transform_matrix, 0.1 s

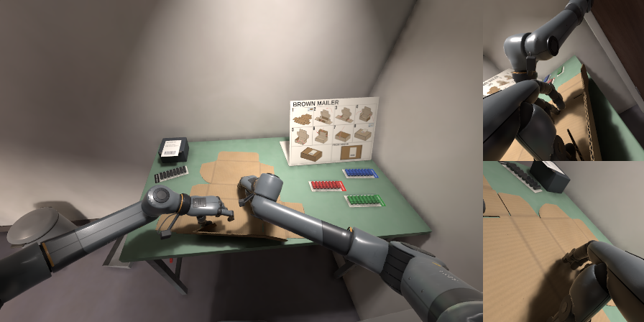R 568 -30 16, 3 1 -100, 92 39 3, 96, tips 17 -12 121, 29 106 123, 6 106 124, -18 107 121. L 441 69 59, 6 -33 -94, -18 93 -34, 35, tips 16 -11 113, 27 -82 114, 6 -44 75, -13 -40 67. Base. Head -1 45. Camera 129 -1 653, 71 -1 -70, -1 -100 0
right matrix: -0.389 0.920 0.034 0.568 0.921 0.389 0.007 -0.030 -0.007 0.034 -0.999 0.016; gripper: 0.096; thumb: 0.017 -0.012 0.121; index: 0.029 0.106 0.123; middle: 0.006 0.106 0.124; ring: -0.018 0.107 0.121
left matrix: -0.982 -0.178 0.060 0.441 -0.188 0.925 -0.330 0.069 0.004 -0.335 -0.942 0.059; gripper: 0.035; thumb: 0.016 -0.011 0.113; index: 0.027 -0.082 0.114; middle: 0.006 -0.044 0.075; ring: -0.013 -0.040 0.067
base: 0.000 0.000 0.000
head: -0.011 0.780

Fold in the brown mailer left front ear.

right matrix: -0.388 0.921 0.026 0.565 0.922 0.388 0.005 -0.033 -0.006 0.025 -1.000 0.002; gripper: 0.087; thumb: 0.019 -0.008 0.122; index: 0.029 0.106 0.124; middle: 0.006 0.100 0.126
left matrix: -0.988 -0.149 0.047 0.424 -0.156 0.930 -0.331 0.062 0.006 -0.335 -0.942 0.051
